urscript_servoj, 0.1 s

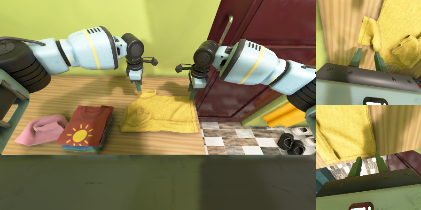R joints 108 34 -87 93 84 -90 -31, 533 -170 71, -1 -1 -100, 100 -2 -1, 40. L joints 118 18 -102 75 96 -81 -35, 579 98 75, 0 1 -100, -100 2 1, 37. Torso joints 420. Base. Head 0 56. Camera 178 0 486, 56 0 -83, 0 -100 0
servoj([1.8848, 0.6010, -1.5218, 1.6227, 1.4694, -1.5623, -0.5343]) # right
rq_move(163) # right
servoj([2.0641, 0.3224, -1.7830, 1.3092, 1.6708, -1.4052, -0.6170]) # left
rq_move(170) # left
set_torso([0.420])
set_base([0.000, 0.000, 0.0000])
set_head([0.0000, 0.9758])

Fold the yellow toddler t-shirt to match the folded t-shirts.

servoj([1.8745, 0.5746, -1.5272, 1.5575, 1.4596, -1.5476, -0.5721]) # right
servoj([2.0552, 0.2758, -1.8060, 1.2216, 1.6874, -1.3852, -0.6606]) # left
set_base([0.000, 0.000, -0.0004])
set_head([0.0000, 0.9735])
